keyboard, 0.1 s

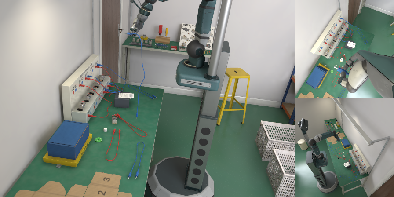R -65 418 1546, -45 63 -63, 5 73 69, 1, tips 18 34 107, 19 54 110, 7 45 63. Base. Camera 1824, 4 47 88, 100 -8 0

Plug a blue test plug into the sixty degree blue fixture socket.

> x1
